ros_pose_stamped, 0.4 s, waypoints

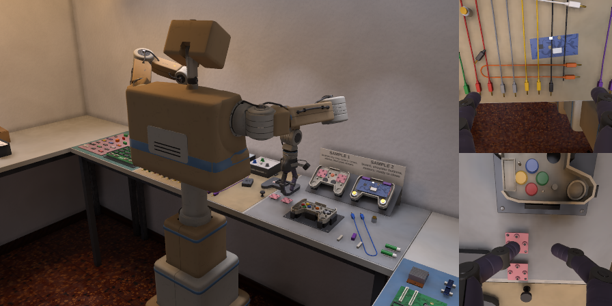R 334 -221 78, 0 -1 -100, -100 2 0, 36, tips 0 -27 146, 0 26 146. L 316 316 201, 0 0 -100, 0 -100 0, 126, tips 0 75 146, 0 -74 147. Base. Camera -980 -937 793, 74 58 -35, 61 -79 0
right_pose: {position: {x: 0.3342, y: -0.2205, z: 0.0779}, orientation: {x: 0.700, y: -0.714, z: 0.001, w: 0.002}}
right_gripper: {position: 0.0363}
right_thumb: {thumb_x: 0.0000, thumb_y: -0.0265, thumb_z: 0.1459}
right_index: {index_x: 0.0000, index_y: 0.0264, index_z: 0.1462}
left_pose: {position: {x: 0.3158, y: 0.3155, z: 0.2011}, orientation: {x: -1.000, y: 0.000, z: 0.001, w: 0.000}}
left_gripper: {position: 0.1261}
left_thumb: {thumb_x: 0.0000, thumb_y: 0.0746, thumb_z: 0.1460}
left_index: {index_x: 0.0000, index_y: -0.0741, index_z: 0.1465}
base: {forward: 0.0000, left: 0.0000, turn_left: 0.000}

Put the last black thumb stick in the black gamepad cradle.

right_pose: {position: {x: 0.3429, y: -0.1495, z: 0.0762}, orientation: {x: 0.410, y: -0.912, z: 0.001, w: 0.002}}
right_gripper: {position: 0.0362}
right_thumb: {thumb_x: 0.0000, thumb_y: -0.0271, thumb_z: 0.1459}
right_index: {index_x: 0.0000, index_y: 0.0261, index_z: 0.1462}
left_pose: {position: {x: 0.3159, y: 0.3150, z: 0.2013}, orientation: {x: -1.000, y: 0.000, z: 0.001, w: 0.000}}
base: {forward: 0.0001, left: -0.0008, turn_left: 0.000}
